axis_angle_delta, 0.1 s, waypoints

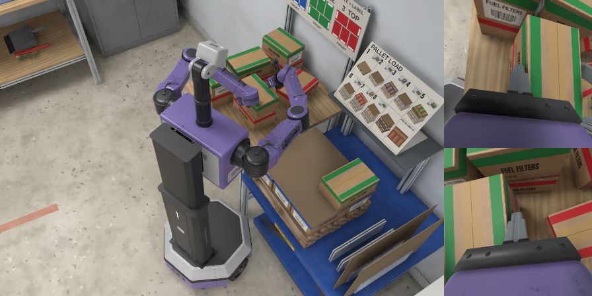R 636 96 173, 12 61 -79, 96 -26 -5, 0. L 471 127 173, 41 50 -76, 88 -43 19, 0. Base. Camera -695 -744 1705, 45 39 -80, 64 -77 -2

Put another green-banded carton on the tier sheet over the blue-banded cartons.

right position: -1.0 0.4 0.0; rotation: 0.09 -0.99 0.14 0.3
left position: 0.8 -0.2 -0.1; rotation: -0.05 0.37 -0.93 0.8; gripper: 0.0
base: 0.1 0.0 0.1
